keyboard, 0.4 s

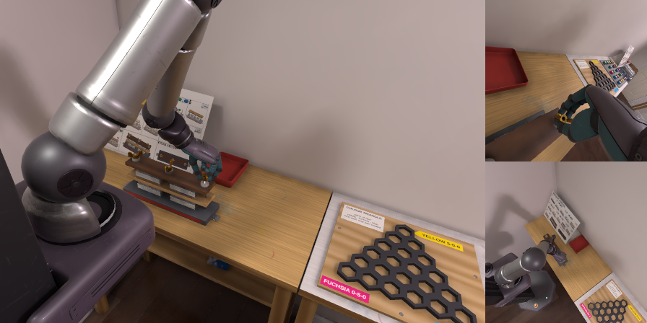R -63 550 729, 1 100 0, 98 -1 18, 9, tips 16 32 124, 24 56 125, 6 57 125, -11 43 56, -22 42 51. Base. Camera 700, 5 56 83, 100 -8 0

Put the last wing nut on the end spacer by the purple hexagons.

> f7 x9
